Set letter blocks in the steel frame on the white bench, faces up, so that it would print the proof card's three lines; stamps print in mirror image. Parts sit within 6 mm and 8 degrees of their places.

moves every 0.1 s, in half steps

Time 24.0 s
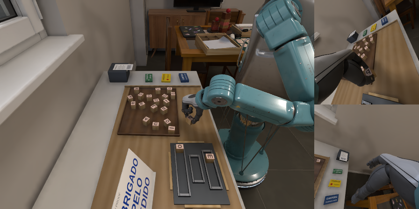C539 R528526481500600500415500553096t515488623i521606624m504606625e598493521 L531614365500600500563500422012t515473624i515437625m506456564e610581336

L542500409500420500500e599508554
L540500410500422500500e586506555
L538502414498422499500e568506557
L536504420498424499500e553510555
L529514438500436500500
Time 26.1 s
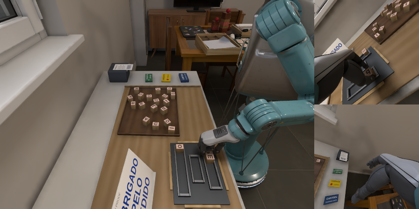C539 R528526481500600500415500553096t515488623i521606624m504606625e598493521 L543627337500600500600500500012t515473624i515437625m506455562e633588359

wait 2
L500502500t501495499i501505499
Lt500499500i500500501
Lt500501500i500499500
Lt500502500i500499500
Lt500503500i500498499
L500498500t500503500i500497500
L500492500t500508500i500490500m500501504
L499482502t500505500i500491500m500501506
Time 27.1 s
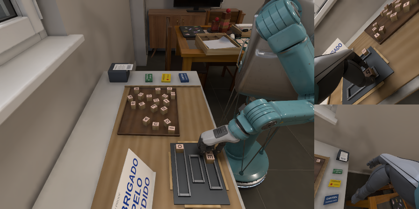C539 R528526481500600500415500553096t515488623i521606624m504606625e598493521 L543627337500600500600500500018t515477625i515433626m506455562e633588359

L496466516500506500500
L490452537500518500500m500500506
L480458567500534500500m500500506
L471472596500548500500e470502471
L465486615502558501500m500500503e456508470
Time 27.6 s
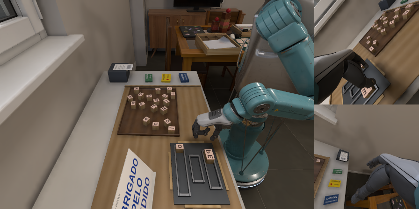C539 R528526481500600500415500553096t515488623i521606624m504606625e598493521 L540618348500600500598499482026t515481625i515425626m506456572e630586353

L462494623503560499500e445492444
L464500624501562498500e430490438
L466502624500562500500
L464500625502562501500
L464500625502562501500
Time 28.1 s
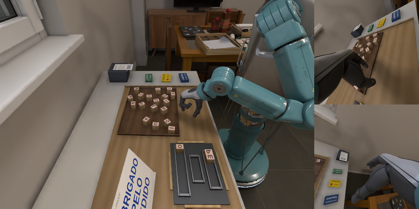C539 R528526481500600500415500553096t515488623i521606624m504606625e598493521 L530617383501600499570499428026t515481625i515425626m506456574e609587341

L464500625502562501500
L462500623502562501500
L462502623503562499500e349508524
L464506619501558498500e360508546
L470514598502548501500e393508553
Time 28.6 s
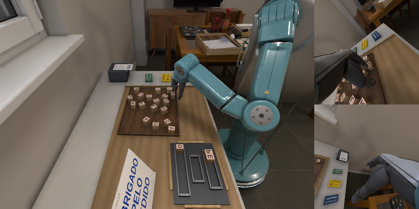C539 R528526481500600500415500553096t515488623i521606624m504606625e598493521 L521618416501600499521499402026t515481625i515425626m506456574e572589344

L478522573502536501500
L488522542502520501500
L493516517502508501500
hold
hold
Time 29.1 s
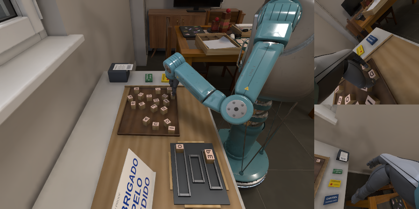C539 R528526481500600500415500553096t515488623i521606624m504606625e598493521 L518622426501600499503499400026t515481625i515425626m506456574e562590351

hold
L499510502t500496500i500503500
L500520500t500494500i500506500
L500526500
L500524500t500495500i500506500
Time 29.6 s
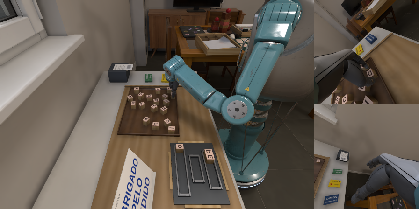C539 R528526481500600500415500553096t515488623i521606624m504606625e598493521 L518625426501600500503500400019t515477625i515429626m506456574e563591352

L500516500t500495500i500506500
Li500506500
L500502500502500501500t500495500i500506500
Lt500499500i500502500
Lt501495498i501505498
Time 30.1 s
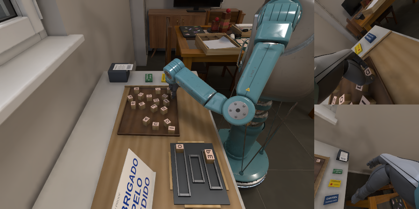C539 R528526481500600500415500553096t515488623i521606624m504606625e598493521 L518628426500600500504500400012t515473625i515435626m506456574e564592352

L498498499t501491497i501509497m500500497
L498492499t501490497i501510497
L500482500500498500500m500500497
L502462494500496500500m500500497
L505444481500492500500m500500497
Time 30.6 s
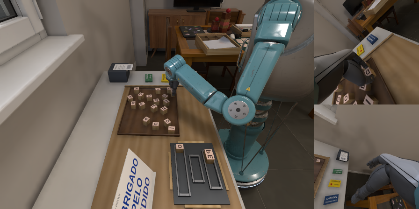C539 R528526481500600500415500553096t515488623i521606624m504606625e598493521 L518623426500600500505500400011t515472624i515436625m506456570e564590351

L513444449500480500500m500500497e530484462
L521458420500464500500e568486447
L528476395500452500500m500500497e606488445
L532492381500448500500e630492459
L534500376498446499500e642494478
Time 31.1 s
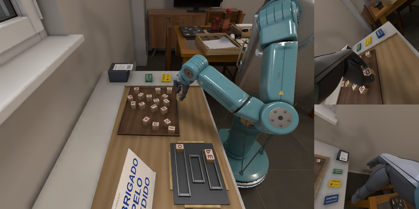C539 R528526481500600500415500553096t515488623i521606624m504606625e598493521 L524614401500600501542501409011t515472624i515436625m507456566e584587339

L533502373498444499500m500500497
L533502373498444499500
L533502373498444499500
L533502373498444499500
L533502373498442499500
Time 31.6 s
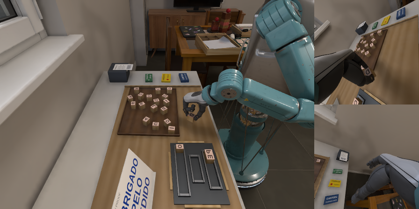C539 R528526481500600500415500553096t515488623i521606624m504606625e598493521 L533614367500600501581501441011t515472624i515436625m507456563e617583341

L533502373500442500500
L533502373500444500500
L534504376498446499500e542496529
L532506381498446499500
L526516401498454499500
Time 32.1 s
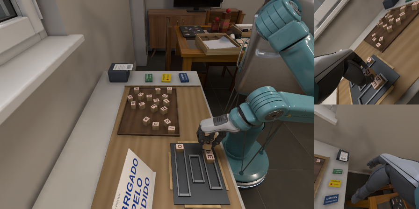C539 R528526481500600500415500553096t515488623i521606624m504606625e598493521 L540614338500600500599501483011t515472624i515436625m507456563e632581348

L521522424498466499500
L511522457500480500500
L505516483
Lt500492498m500499499
hold
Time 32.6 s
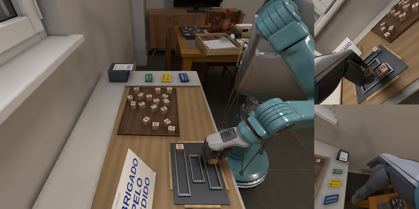C539 R528526481500600500415500553096t515488623i521606624m504606625e598493521 L543618327500600500600500500011t515472624i515436625m507455563e633582350

hold
L500506500500502500500
L500514500500504500500
L500522500500504500500
L501528503
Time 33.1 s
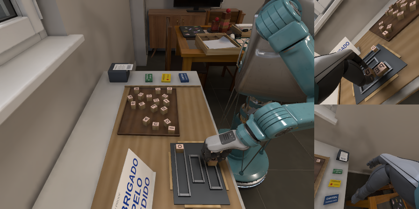C539 R528526481500600500415500553096t515488623i521606624m504606625e598493521 L543622327500600500600500498011t515472624i515436625m507455562e633582351

L500530504
L500530504
L499522502
L499514502
hold
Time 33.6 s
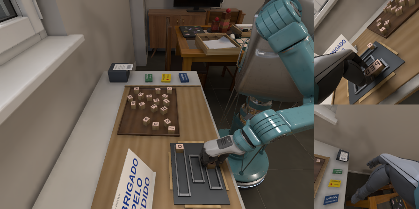C539 R528526481500600500415500553096t515488623i521606624m504606625e598493521 L543628327500600500600500498012t515472624i515436625m507455562e632584353

hold
Lt500493499i501507499
Lt500498500i500502500
Lt500501500i500499500
Lt500501500
Lt500502500i500498500
Lt500502500i500498500
L500492500t500506500i500493500m500501502
L497482501t500507500i500492500m500501506
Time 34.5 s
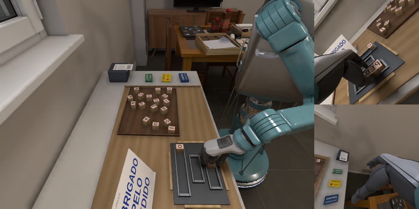C539 R528526481500600500415500553096t515488623i521606624m504606625e598493521 L543627328500600500600500498019t514477624i515430626m507456563e633584353

L492464510500502500500
L480452524500504500500t501503500m500500506
L459456550500506500500m500500506
L438470575500506500500m500500506e453520484
L426486589500508500500e435534490
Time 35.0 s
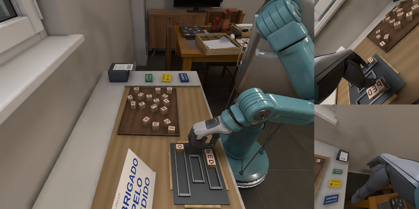C539 R528526481500600500415500553096t515488623i521606624m504606625e598493521 L533617340500600500600500493025t515481624i515425626m507456573e627584349

L421494596500508500500
L421500598500508500500
L425506593502508501500
L440516577502508501500
L457524556500506500500
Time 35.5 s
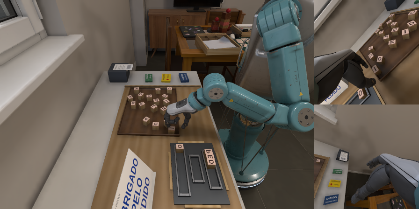C539 R528526481500600500415500553096t515488623i521606624m504606625e598493521 L516619362500600500599500487025t515481624i515425626m507456574e607593348

L475522531
L489516511
hold
hold
hold
L500500500500502500500
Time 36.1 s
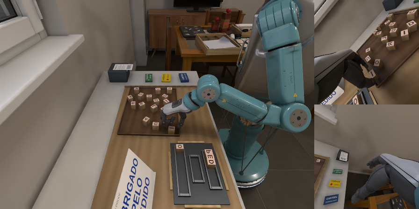C539 R528526481500600500415500553096t515488623i521606624m504606625e598493521 L513622366500600500599500485025t515481624i515425626m507456574e604595350

L500502500t500497500i500504500
L500510500t500495500i500506500
L501520503i500506500
L499524502t500496500i500506500
L500524500t500496500i500506500
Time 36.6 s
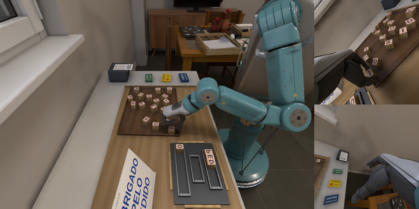C539 R528526481500600500415500553096t515488623i521606624m504606625e598493521 L513625366500600500599500485018t515476624i515431626m507456574e605596350

L500516500t500496500i500506500
Lt500496500i501507500
L500502500t500499500i500502500
Lt500497499i501505498
Lt500493498i501508497m500500497
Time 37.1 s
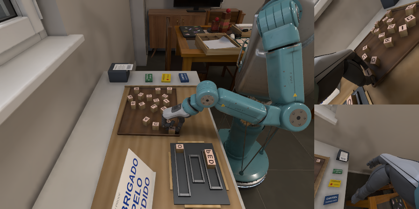C539 R528526481500600500415500553096t515488623i521606624m504606625e598493521 L513628366500600500599500485013t515474624i515436626m507456574e605596351

L500500500t500491498i501510497
L500494500t501490498m500500497
L500484500m500500497
L501466496m500500497
L509450488500498500500m500500497
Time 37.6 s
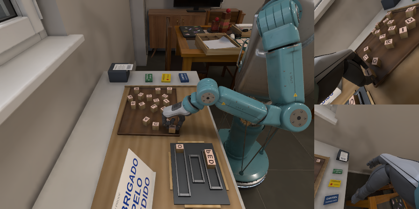C539 R528526481500600500415500553096t515488623i521606624m504606625e598493521 L513625366500600500599500485012t515474624i515437625m507456570e605595350

L523446468500494500500
L539452444500494500500m500500497e534480485
L553470424500494500500
L564488409500492500500
L568498402500492500500m500500497
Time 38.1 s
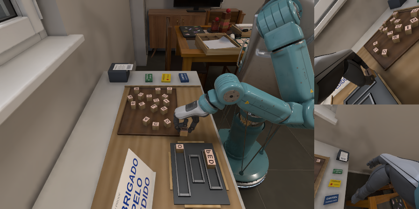C539 R528526481500600500415500553096t515488623i521606624m504606625e598493521 L524614350500600500600500490012t515473624i515437625m507456566e615589347

L569500400500492500500
L568502402500492500500
L564506407500492500500m500499498
L553514426498492499500e531486510
L538522446498494499500e517496511
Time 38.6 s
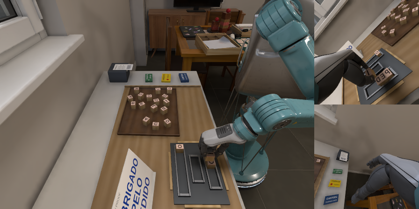C539 R528526481500600500415500553096t515488623i521606624m504606625e598493521 L540615327499600501600501497012t515473624i515437625m507455563e630582348

L520520471500496500500e507502509
L507514488
hold
L500502500498500499500
hold
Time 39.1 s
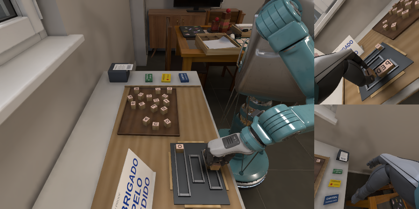C539 R528526481500600500415500553096t515488623i521606624m504606625e598493521 L543619322499600500600501499012t515473624i515437625m507455562e631582349

hold
L497506501501500498500
L497512501501500496500
L497520501
L499526502
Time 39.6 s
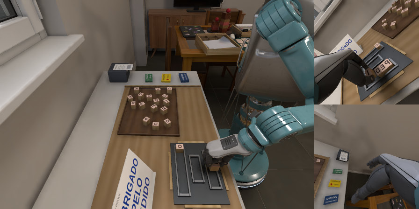C539 R528526481500600500415500553096t515488623i521606624m504606625e598493521 L543620322501600500600499499012t515473624i515437625m507455562e630583349

L500530504
L500528504
L499520502
L500512500
L500506500
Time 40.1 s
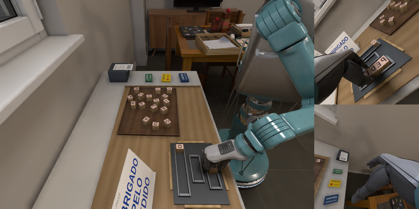C539 R528526481500600500415500553096t515488623i521606624m504606625e598493521 L543627322501600500600499499012t515473624i515437625m507455562e630585351

hold
hold
L500500500502500501500t501495499i501504499
Lt501500500i500501500
Lt500501500i500499500
Lt500502500i500498500
